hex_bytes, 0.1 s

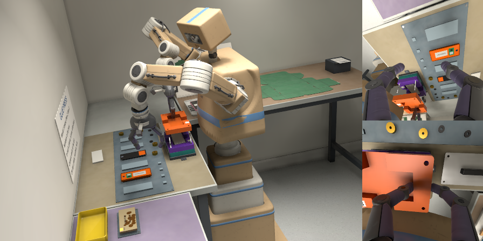R -124 668 1674, 1 100 -5, -17 5 98, 24, tips 0 -21 146, 0 20 146. L -200 628 1285, 2 97 25, -100 0 7, 68, tips 0 43 146, 0 -42 147. Base. Camera 810, -5 39 92, 99 12 0

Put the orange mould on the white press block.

800800800800800800EC9800800800800800800800800800800800800756800800800800800800800800800
